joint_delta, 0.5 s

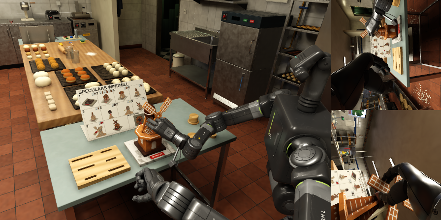R joints 58 6 -77 87 -50 -93 38, 588 -32 234, 70 -69 -17, 57 40 72, 28, tips 15 24 124, 24 66 125, 7 66 125, -10 43 56, -22 42 51. L joints 52 78 -42 99 117 -49 -94, 516 361 235, 73 -3 -68, -5 99 -9, 23, tips 15 -28 124, 24 -65 125, 6 -66 126, -10 -40 66, -21 -39 59. Torso joints 334. Base. Camera 336 836 812, 19 -86 -48, -97 -24 4

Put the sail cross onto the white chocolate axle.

R499511500494497506505485t500512497i499495499m500494498r499500501l500500500 L500500500500500500500500t500500500m500500500r500500500l500500499 B500500500
